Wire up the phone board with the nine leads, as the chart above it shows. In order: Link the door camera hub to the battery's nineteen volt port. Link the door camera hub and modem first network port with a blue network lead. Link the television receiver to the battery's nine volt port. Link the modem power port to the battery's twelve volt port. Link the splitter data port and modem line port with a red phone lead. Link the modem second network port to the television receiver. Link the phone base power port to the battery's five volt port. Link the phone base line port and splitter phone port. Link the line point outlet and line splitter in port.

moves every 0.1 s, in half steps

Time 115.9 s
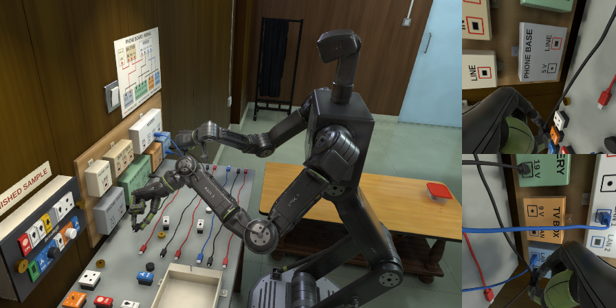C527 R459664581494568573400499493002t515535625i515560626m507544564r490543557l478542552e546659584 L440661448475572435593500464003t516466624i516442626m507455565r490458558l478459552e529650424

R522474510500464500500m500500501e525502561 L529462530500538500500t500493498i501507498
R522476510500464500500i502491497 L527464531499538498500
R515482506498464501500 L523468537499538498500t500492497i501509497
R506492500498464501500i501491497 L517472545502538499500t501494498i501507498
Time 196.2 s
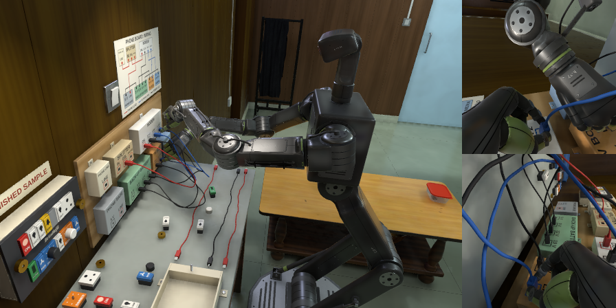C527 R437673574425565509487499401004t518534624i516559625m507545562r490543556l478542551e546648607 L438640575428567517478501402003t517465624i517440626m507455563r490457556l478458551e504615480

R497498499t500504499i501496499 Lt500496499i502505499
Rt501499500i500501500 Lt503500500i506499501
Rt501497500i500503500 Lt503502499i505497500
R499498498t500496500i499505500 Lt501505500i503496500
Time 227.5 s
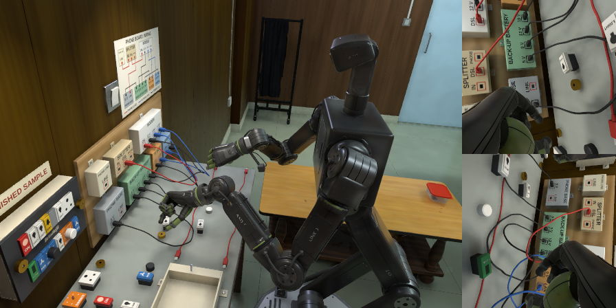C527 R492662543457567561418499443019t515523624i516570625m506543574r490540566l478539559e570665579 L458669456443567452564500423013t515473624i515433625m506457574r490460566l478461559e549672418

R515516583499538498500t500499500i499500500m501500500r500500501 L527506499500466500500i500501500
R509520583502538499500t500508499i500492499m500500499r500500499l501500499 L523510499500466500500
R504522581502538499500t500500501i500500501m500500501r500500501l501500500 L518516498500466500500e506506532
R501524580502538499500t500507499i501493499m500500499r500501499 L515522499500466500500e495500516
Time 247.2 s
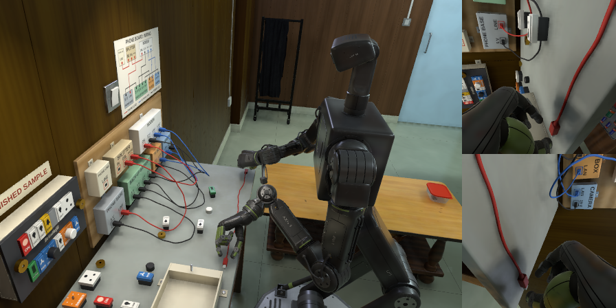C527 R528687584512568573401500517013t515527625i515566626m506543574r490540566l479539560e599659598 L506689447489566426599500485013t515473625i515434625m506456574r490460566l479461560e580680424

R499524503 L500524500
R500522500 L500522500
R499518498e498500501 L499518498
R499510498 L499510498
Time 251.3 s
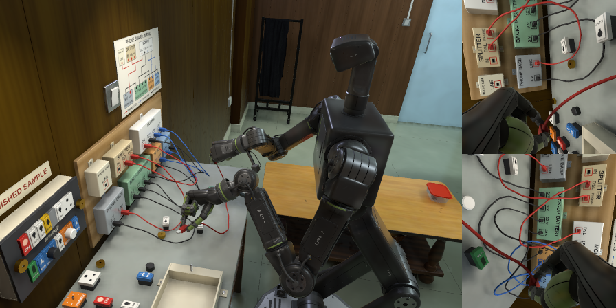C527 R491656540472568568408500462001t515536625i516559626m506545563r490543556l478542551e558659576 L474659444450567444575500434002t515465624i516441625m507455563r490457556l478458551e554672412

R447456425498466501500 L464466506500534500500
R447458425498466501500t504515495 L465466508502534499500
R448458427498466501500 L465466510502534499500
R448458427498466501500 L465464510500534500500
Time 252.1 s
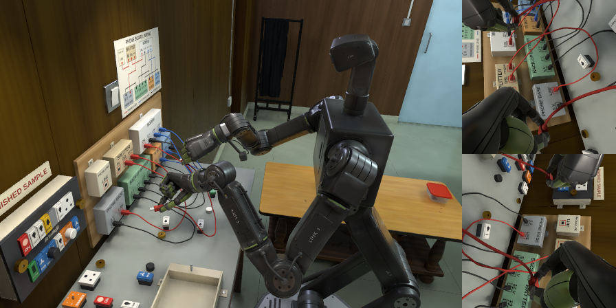C527 R467639507443569546437500422002t516536624i516559626m506545563r490543556l478542551e538645561 L457645448430568476533501406002t515465624i516441625m507455563r490457556l478458551e540660402

R447460429499466503500 L463466510501534502500
R441466436498466501500 L458468514500534500500
R435474444498466501500 L451474516500534500500
R427486453496466501500 L441482524500534500500
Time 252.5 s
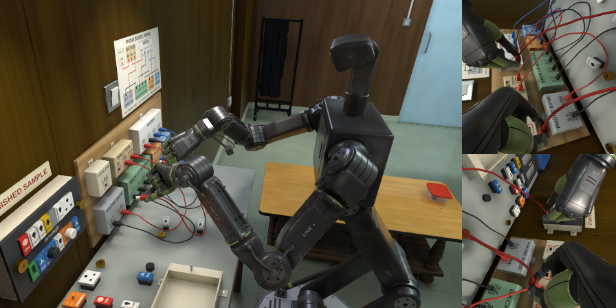C527 R452633492434569530458499409002t516536624i516559626m506545563r490543556l478542551e531636553 L446639452426567494509501400002t515465624i516441625m507455563r490457556l478458551e531652400

R420496461496466501500e478456478 L433490533502534499500
R417506473498468501500e475440487 L430494536503530501500
R419512485498474501500t500515495i503484494e476432491 L432498535501526502500
R433512495498482501500e482442485 L441500530499520503500
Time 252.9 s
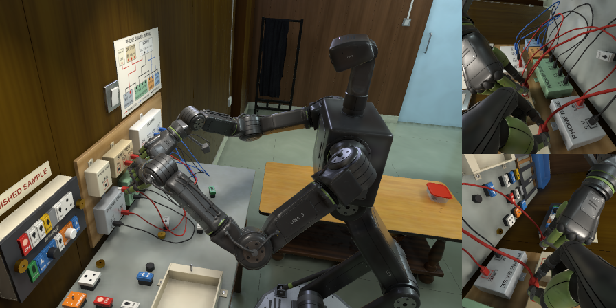C527 R436634486430569516477499403002t516536624i516559626m506545563r490543556l478542551e526624549 L432639459427568509489502401002t515465624i516441625m507455563r490457556l478458551e521643408

R448510501498488501500e489456480 L453498522501512502500
R466506505e492468484 L471498514500506500500
R483504506e496482489 L484498508
R495500504e500492494
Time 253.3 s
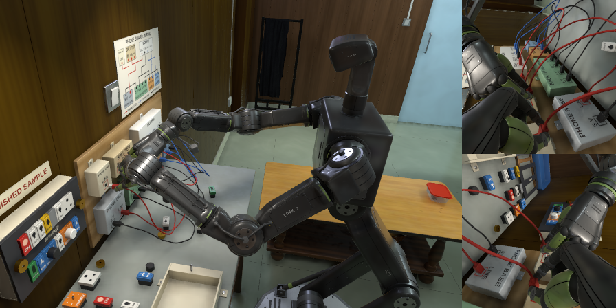C527 R427636485429569512482498402002t515536624i516559626m506545563r490543556l478542551e524617546 L424639462428568514483501402002t515465624i516441625m507455563r490457556l478458551e515638414

hold
R503498503 L503498503
hold
hold
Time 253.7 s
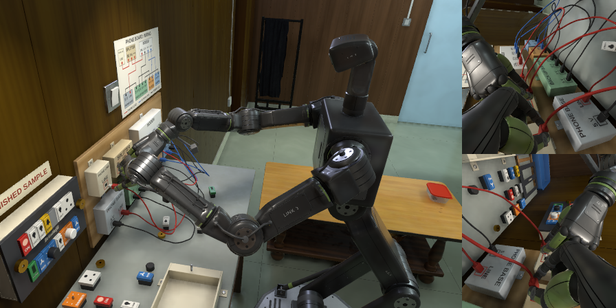C527 R427636486429569512482498402002t515536624i516559626m506545563r490543556l478542551e524617546 L424639462428568514483501402002t515465624i516441625m507455563r490457556l478458551e515638414

R503498503
R504498505
R506498506 L505496503
L506496504
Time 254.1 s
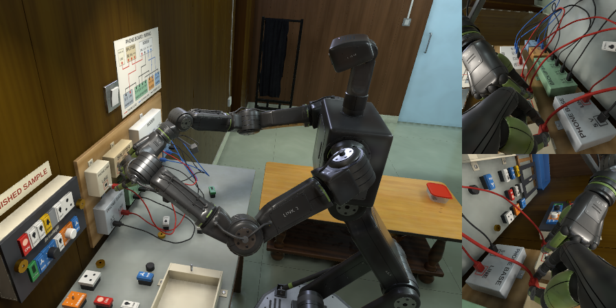C527 R427636486429569512482498402002t515536624i516559626m506545563r490543556l478542551e524617547 L424639463428568514483501402002t515465624i516441625m507455563r490457556l478458551e515638414

L505496503
hold
Rt502515495
hold
R498496501498496501500 L499496503
R494494502498494501500e497486492 L495496504499500498500
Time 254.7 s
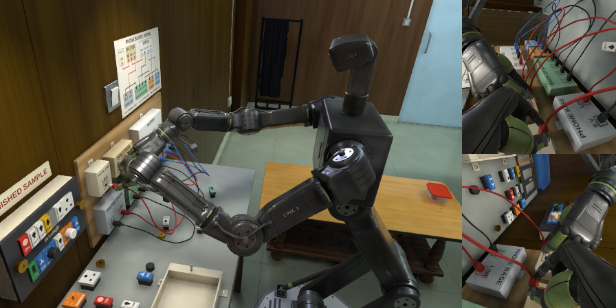C527 R427636486429569511483497401002t515536624i516559626m506545563r490543556l478542551e524617546 L424639463428568514483501402002t515465624i516441625m507455563r490457556l478458551e515638414

R492494501498494501500e499482492 L493496504
R492494503498494501500e496482489 L492496503
R494496502498496501500e496486487 L492496503
R494496502e497488486 L494496502
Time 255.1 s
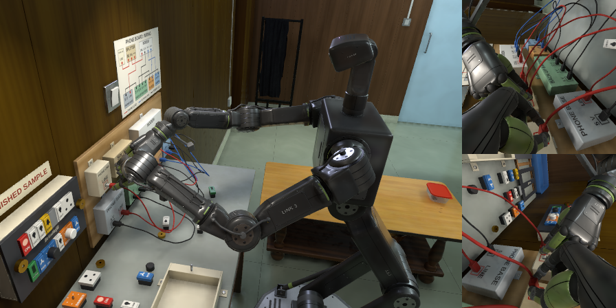C527 R424635486428569507487496401002t515536624i516559626m506545563r490543556l478542551e523613545 L422639463428568514483501402002t515465624i516441625m507455563r490457556l478458551e514636415

R494498502e497486486 L497496503
R497496503e499488490 L497496503
Re500494494
hold
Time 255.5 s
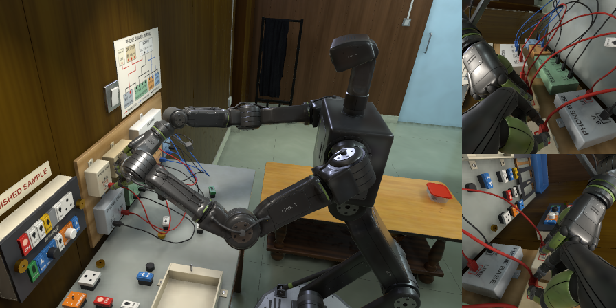C527 R423635486428569507487496401002t516535624i516559626m506545563r490543556l478542551e523611544 L421639463428568514483501402002t516464624i516441625m507455563r490457556l478458551e513635416

hold
hold
hold
hold
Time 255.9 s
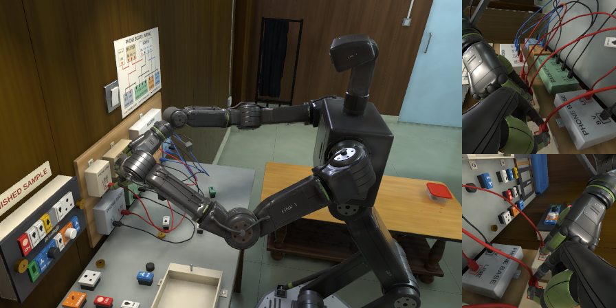C527 R423635486428569507487496401002t516535624i516559626m506545563r490543556l478542551e523611544 L421639463428568514483501402002t516464624i516441625m507455563r490457556l478458551e513635416

hold
hold
hold
hold
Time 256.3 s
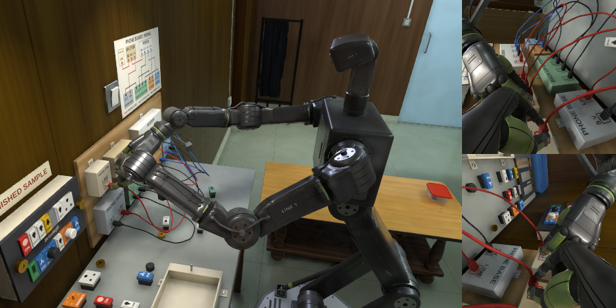C527 R423635486428569507487496401002t516535624i516559626m506545563r490543556l478542551e523611544 L421639463428568514483501402002t516464624i516441625m507455563r490457556l478458551e513635416

hold
hold
hold
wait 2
R501500504501500502500t502523491i504476489r500500501l501500501 L498500501501500502500t502478492i504522491l500500501
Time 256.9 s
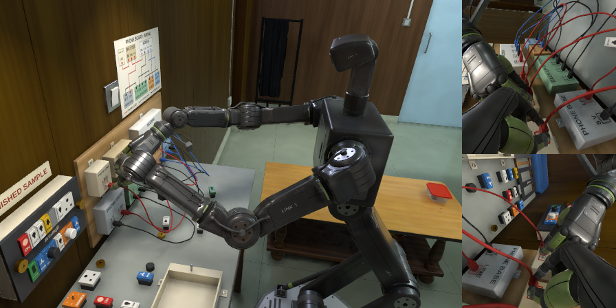C527 R423635486428569507487496401002t516535624i516559626m506545563r490543556l478542551e523611544 L421639463428568514483501402002t516464624i516441625m507455563r490457556l478458551e513635416

R497500505t503534484i506467482e500492500 Lt504468485i507532484
R496500508499500503500e499490503 L498500501501500502500i507532483
R492500509i507467482r500500499e498490494 L494498502t503467484
R489500510501498502500e500490487 L491498503501500502500t504467484
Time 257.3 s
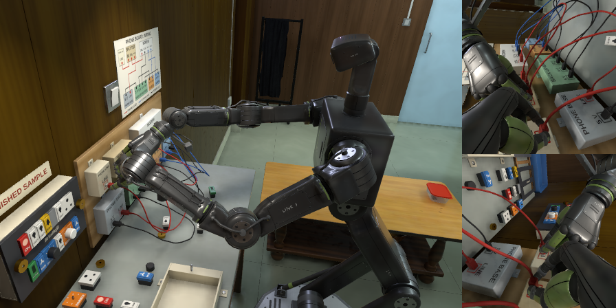C527 R422635486427568506487496401001t517536624i516558625m506545563r490543556l479542551e523610545 L420639463428567514482502402001t516464624i516442625m507455563r490457556l478458551e513635416

R489504510i507467481l500500499e499494485 L488502502
R485504513500498500500e498490482 L488502502501502502500
R482504515500498500500 L484502503
R480504517501498502500 L482502502500502500500
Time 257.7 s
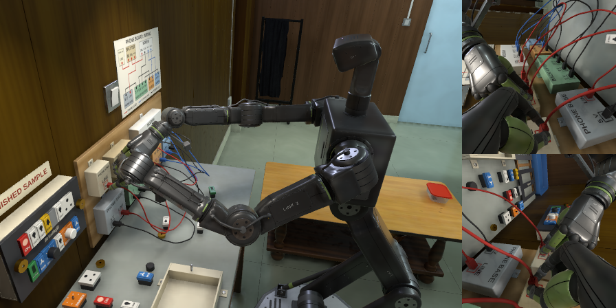C527 R422635486427568504490496401001t518536624i516558625m506545563r490543556l478542551e523608542 L420639463427567516481502402001t517464624i516442625m507455563r490457556l478458551e512634418

R477508518501498502500 L479504501498502501500
R475508521t502535483i507468483 L477504501498502501500
R475508521 L478506503
Lt501468485i507532483l500500499
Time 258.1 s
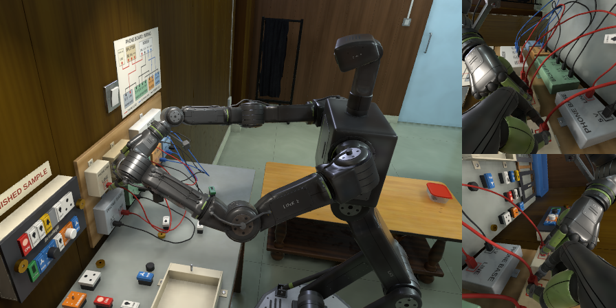C527 R421635487427568503492496400000t520537624i516559625m506545563r490543556l478542551e523607539 L419639464428567517479502402000t518464624i516441625m507455563r490457556l478458551e511632419

Lt502468484
hold
L484506501
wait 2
L488504502
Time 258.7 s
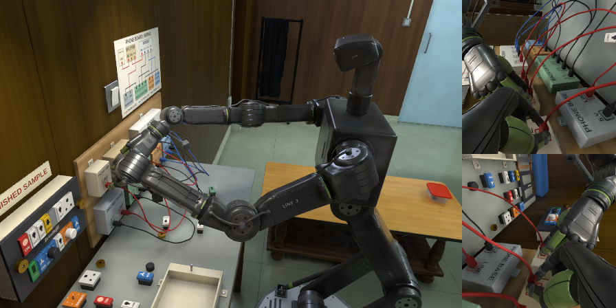C527 R421635487427568503492496400000t520538624i516559625m506545563r490543556l478542551e523607538 L418639464428567517479501402000t517463624i516441625m507455563r490457556l477458550e511632419

hold
L486506503
hold
hold
R482508516t498528487i505471486e499496504 L488504502t501473488i505527487
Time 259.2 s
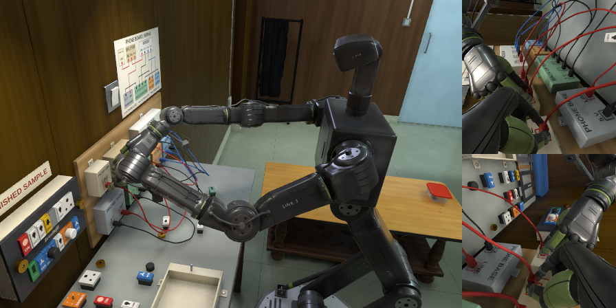C527 R421635487427568503492496400000t521538624i516559625m506545563r490543556l478542551e523607538 L418639464428567517479501402000t517463624i516441625m507455563r490457556l477458550e511632419

R487506513t498524490i505475489e498494513 L491502503t501477490i504523490
R491504509t497521492i503478491e499494515 L494502502t501480492i504520492
R494502508t497518493i503480492e498496513 L496502501t500482493i502518493
R496498506t497517494i503482493e498494507 L501502502500500500500t499484494i499517493
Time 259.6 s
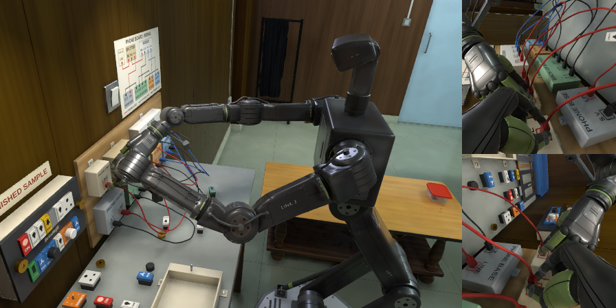C527 R421635487427568504491496400000t520537624i516560626m506545563r490543556l478542551e523605542 L418639464428567516479502402001t518464624i519441626m507455563r490457556l477458550e511632418

R497498505t498513496i503487496e500494506 L503502501t499488496i499514495
R499498504t499504499i500495499 Lt500496499i501504499
Rt500499500i499501500 Lt502501500i504499500
Rt500497500i499503500 L501498502t501503500i502497500
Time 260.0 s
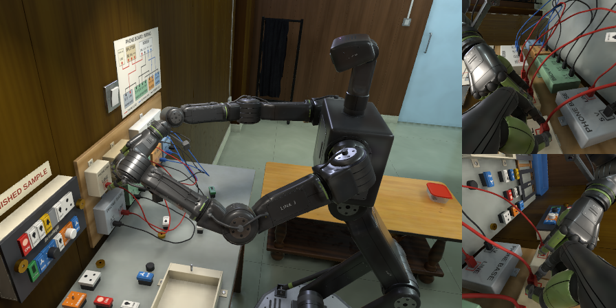C527 R421635487427568504491496400003t520535625i515561626m506545563r490543556l478542551e522605543 L418639464427567517479502402004t518466624i519440626m507455563r490457556l477458550e512633418

Rt500495500i500504500 Lt501504500i502495500
Rt497487500i499511499m500498503r500498504l500498504 Lt499512500i500488500m500501505r500500503l501501503
Rt496489500i499509499m500499504r500499504l500499503 Lt498510500i497491500m500502507r500501504
Rt496493500i500505500m500499508r500498507l501498506 Lt497507500i496495500m500502507r500502507l501502506
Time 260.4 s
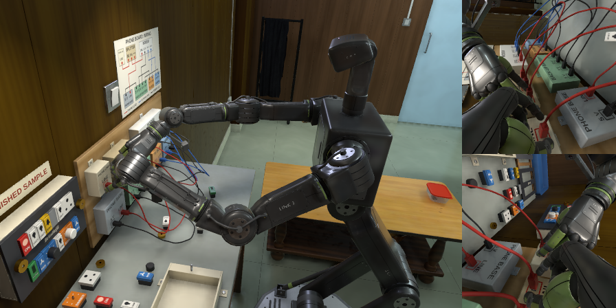C527 R420635487427568504491496401018t517524625i515571625m506544566r490541559l478540554e522605544 L418639464428567517479502402018t517476624i518429626m507456568r490458559l478459553e512633418

Rm500499507l501499503 Lt498502500m499500506r500501504l500501503
Rm500500506r500500504l500500502 Li498501500r500499503l501502503
Rt499500500m500500502r500500502l500500502 Lm500500503r500500502l501501503
Rm500501502r500500502 Lr500500502
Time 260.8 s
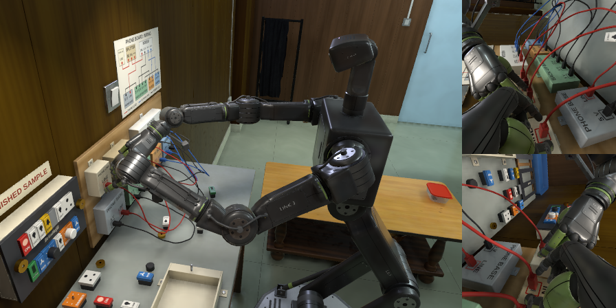C527 R420635487427568504491496401019t516523625i515571626m506543573r490541564l478539557e522604544 L418639464428567517479502402019t516477624i515429626m506457573r490459564l479462558e512633418

Rr500500502 Lm500500501
Rl500500502 Lr500500501l500499501
Rr500500501 Lr500501501
hold
Lr500501501
hold
R507496502
hold
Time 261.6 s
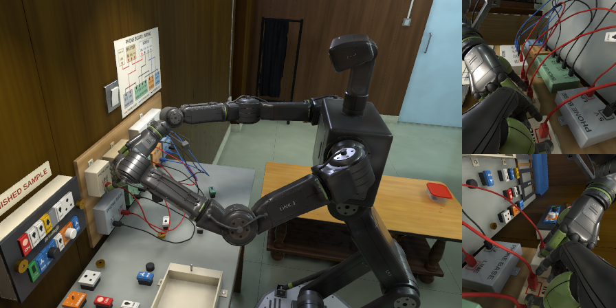C527 R421635487427568504491496401019t515523625i515571626m506544574r490540566l478539560e523605544 L418639464428567517479502402019t516477624i515430626m506457574r490460566l479461559e512633418

hold
hold
R509498501503504514500t500502500i500498500
R517502501504508526500t500501500
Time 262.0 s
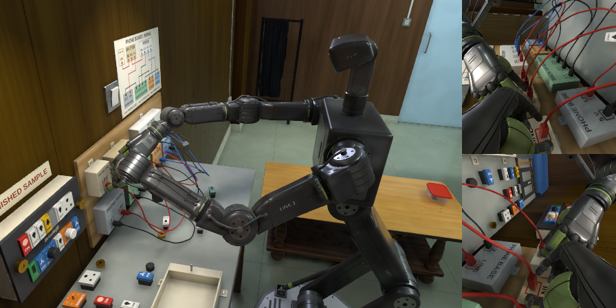C527 R421635487424565506490497401019t515524625i515571626m506544574r490540566l478539560e523605547 L418639464428567517479502402019t516477624i515430626m506457574r490460566l479461559e512633418

R521504499504508530500t500505499i500494499r500500499l501500499
R522504497503508528500t500501500i500498500r499500500l501500500
R522506495503508528500t500505499i500494499
R519506494503506528500t499500500i500501500r500500501
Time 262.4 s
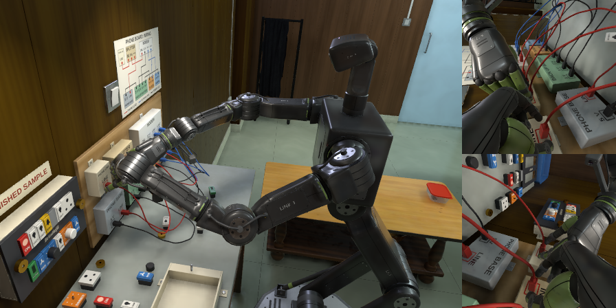C527 R424635486413547512485497401014t515527624i515566626m506544574r490540566l479539559e524606556 L418639464428567517479502402019t516477624i515430626m506457574r490460566l479461559e512633418

R514502497503506522500
R507496502502504512500
Rt500499500
hold
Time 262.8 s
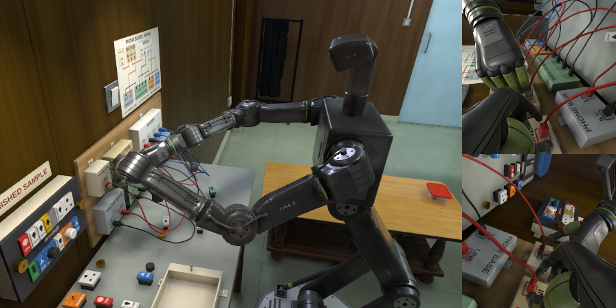C527 R426636486409538515482497402014t515527624i515568625m506544574r490540566l479539560e524613557 L418639464428567517479502402019t516477624i515430626m506457574r490460566l479461559e512633418

Rt501504500i500495500
hold
Rt500504500i500495500
Rt500503500i500495500
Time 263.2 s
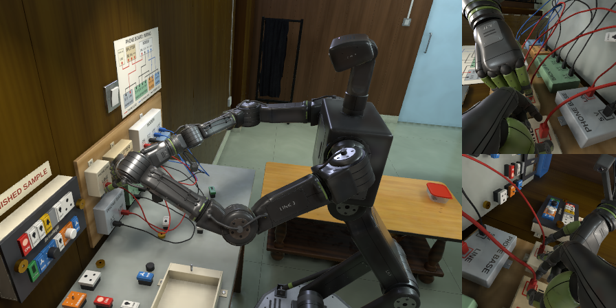C527 R425636486409538515482497402008t515531624i516562626m506544574r490540566l479539560e524613557 L418639464428567517479502402019t516477624i515430626m506457574r490460566l479461559e512633418

Rt499503500i500495500
Rt500503500i501494500
Rt500503501i500500499
Rt500503500i500501499
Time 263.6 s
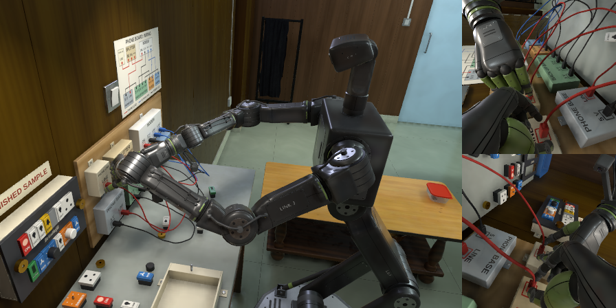C527 R426636486409538515482497402003t515533625i516560625m506544574r490540566l479539560e524613557 L418639464428567517479502402019t516477624i515430626m506457574r490460566l479461559e512633418

R503498503t500500499i500497499
Rt500504498i501491498m500500499r500500499l500500499
Rt500503499m500500497r500500497l500500497
Ri501493498
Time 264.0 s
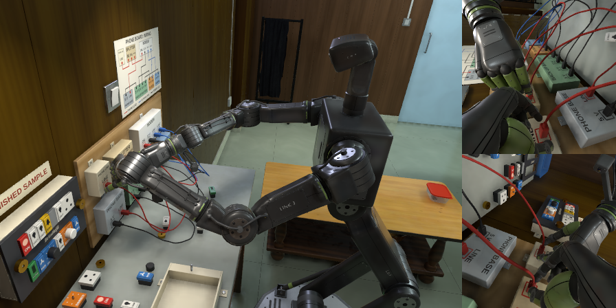C527 R426636485409538515482497402002t515534624i516557625m506544572r490540564l479539558e524613557 L418639464428567517479502402019t516477624i515430626m506457574r490460566l479461559e512633418

Rt501504499i501495499m500500497r500500497
R500498506t501505499m500500497r500500497l500500498
R499498509m500500497r500500497l500501498
R499500509m500500497l500501498
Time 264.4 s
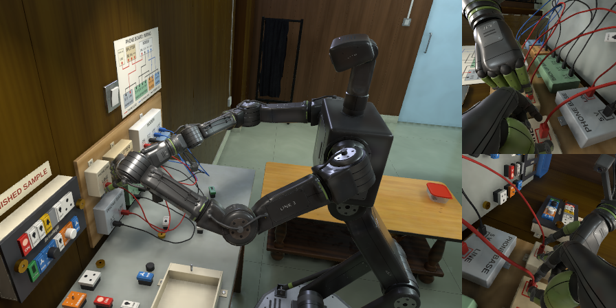C527 R426636486409538515483497402001t515535624i516558626m507544569r490540561l478540555e524613557 L418639464428567517479502402019t516477624i515430626m506457574r490460566l479461559e512633418

R497500509t500506499i501493498m500500497r500501498l500501498
R495500510r500501498
Rt500505498
hold
hold
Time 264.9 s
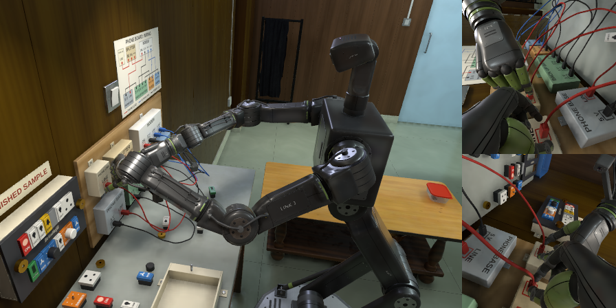C527 R425636486409538515483497402001t515535624i516558626m507544566r490541559l478541554e524612557 L418639464428567517479502402019t516477624i515430626m506457574r490460566l479461559e512633418

hold
R495500510m500500501
R492502509m500500502r500500501l501500501
R489502512501502502500r500500502l501499502
R488502515t501507498i501492497m500500502
R484504516t500508498i501490497
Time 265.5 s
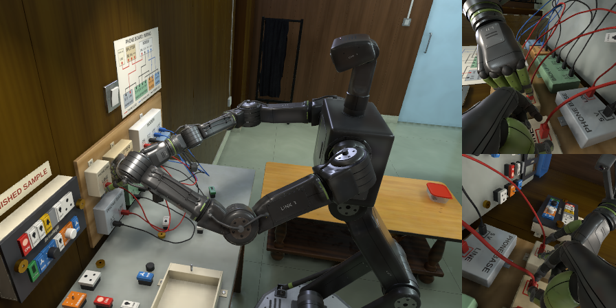C527 R425636486408537515483497402001t516535623i516558626m507544568r490541561l479540555e524613557 L418639464427567517479502402019t516477624i515430626m506457574r490460566l479461559e512633418

R483504518t500509498i501488496
R481504519
R482502521t501510497i503485495m500500499l500501499
R484502522t501511496i503483494r500500499
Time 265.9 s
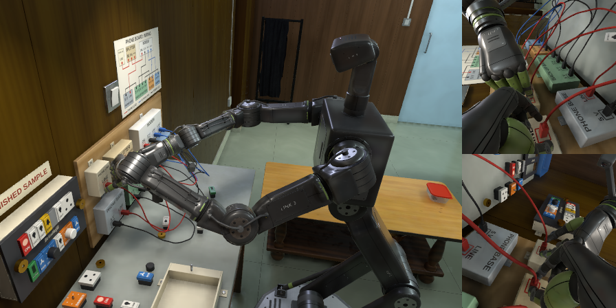C527 R423636487408537514483497401002t515535624i516559626m507544569r490541561l479540555e524612556 L418639463428567517479502402019t516477624i515430626m506457574r490460566l479461559e512633418

R485502524t501513496i503482494
Ri503481493m500500499
Rt500514495i503480492m500500498r499501499l500500499
Ri503478491
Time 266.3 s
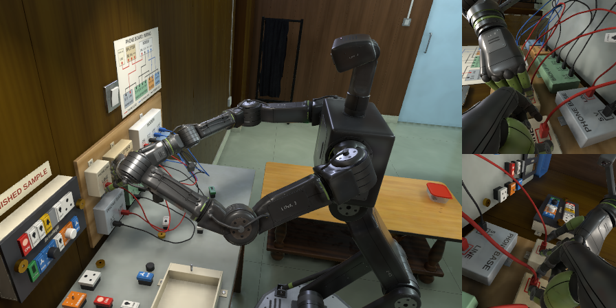C527 R423636487408537513484496401001t516536623i517559626m507544567r490541560l479541554e524612556 L419639463427567517479502402019t516477624i515430626m506457574r490460566l479461559e512633418

Rt500515494i503477490r500501498
R488502521t501517494i504476490m500500499l500500499
R494500515
R502498506t500514495i501481492
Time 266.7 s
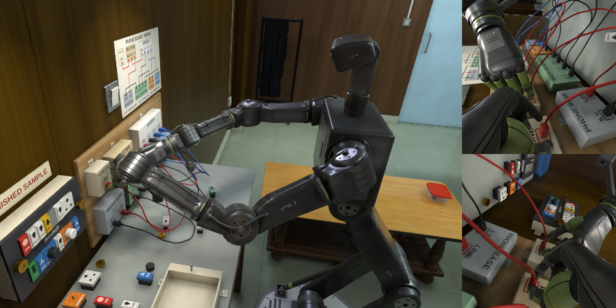C527 R423636487408537514483496401001t517536623i520559626m507544566r490542558l478541553e524612556 L418639464428567517479502402019t516477624i515430626m506457574r490460566l479461559e512633418

R501500504t499505498i498492497
R502500506t498499500i498501500m500500501r500500501l500500501
Rt500497500i501503500
Rt500495500i500505500
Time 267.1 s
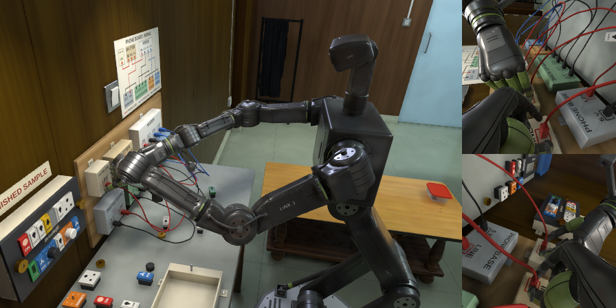C527 R423636487408537515482497402005t516534623i517563626m507544567r490542559l478541554e524612556 L418639464428567517479502402019t516477624i515430626m506457574r490460566l479461559e512633418

Rt500489501i499511499m500499503r500499503l500500502
Rt499491501i498510499m500499505r500499504
Ri498507499m500500506r500499504
Ri499500500r500499503l500500502
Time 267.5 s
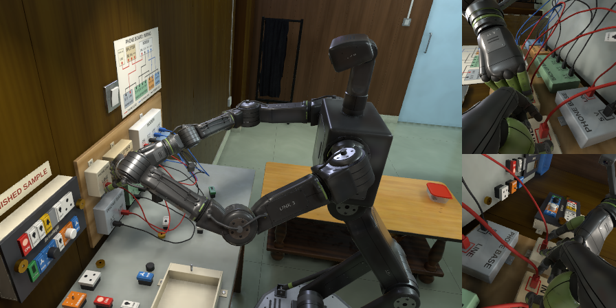C527 R423636487409537516482497402018t515526624i515573625m507543572r490541563l478541556e524612556 L418639464428567517479502402019t516477624i515430626m506457574r490460566l479461559e512633418

Rt499497500m499500503r500499503
Rt499497500
Rt499497500l501499503
Rt499496500i500499500
Rl501499502
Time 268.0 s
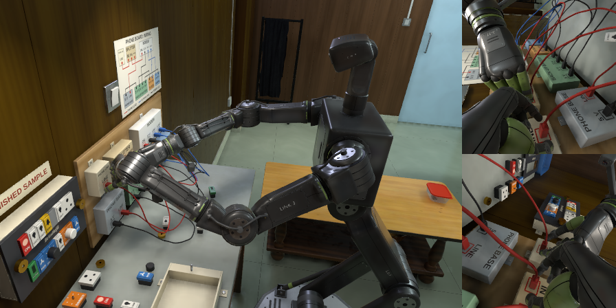C527 R423636487408537515482497402018t515524624i515571625m506543574r490540566l479540559e524612556 L418639464428567517479502402019t516477624i515430626m506457574r490460566l479461559e512633418

hold
Rt500497501
hold
R511498501t501503500i501495499m500501500l500500499
R516498499t501508498i501491498m500500497r500500497l500500497
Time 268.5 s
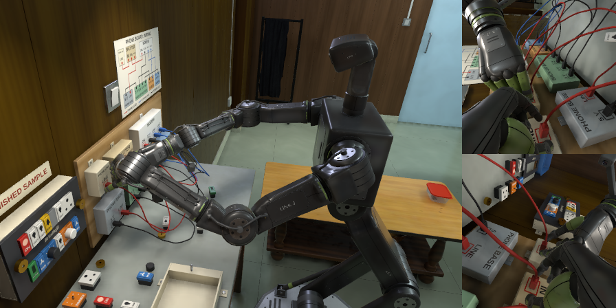C527 R423636487408537516482497402018t515523624i515570625m506543574r490540566l479539559e524613557 L418639464428567517479502402019t516477624i515430626m506457574r490460566l479461559e512633418

R520498496t501511498i501489498
R519498494502500499500t501509498i501491498m500500497r500500497l501500497
Rt500506499i500493499m500500497r500500497l501501498
R506498500t499493502i498507502m500500502r500500502l500500502
